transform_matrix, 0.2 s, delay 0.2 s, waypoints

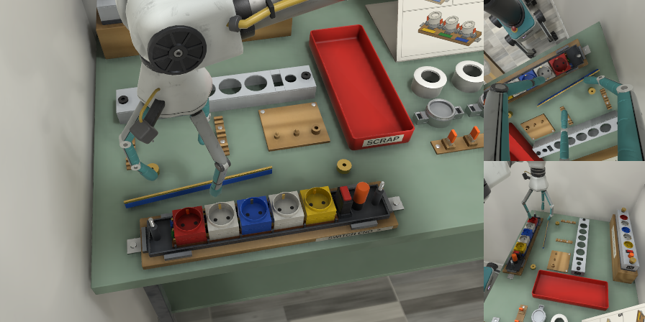R 520 115 110, 0 0 -100, 89 46 0, 92, tips 0 -53 199, 45 27 200, -45 26 199. Camera 125 138 645, 58 -14 -80, -27 -96 -2
matrix: -0.457 0.889 0.005 0.520 0.889 0.457 0.000 0.115 -0.002 0.004 -1.000 0.110; gripper: 0.092; thumb: 0.000 -0.053 0.199; index: 0.045 0.027 0.200; middle: -0.045 0.026 0.199

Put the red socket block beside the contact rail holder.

matrix: -0.566 0.825 0.006 0.469 0.825 0.566 0.001 0.136 -0.002 0.005 -1.000 0.113; index: 0.045 0.027 0.199; middle: -0.044 0.026 0.199
